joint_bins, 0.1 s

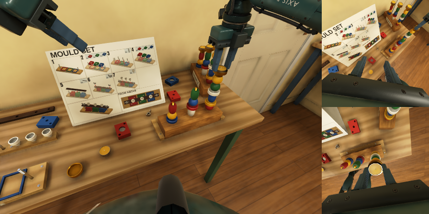R joints 104 25 -93 64 -80 98 18, 571 -171 255, 0 0 -100, 36 -93 0, 37. L joints 90 59 -47 119 -86 97 30, 428 214 379, 50 -30 -81, -50 -86 1, 51. Torso joints 423. Base. Camera 111 4 504, 71 4 -70, 5 -100 0

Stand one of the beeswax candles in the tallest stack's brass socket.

128 127 128 125 129 130 127 123 127 130 126 131 127 131 132 141 128 128 128 128
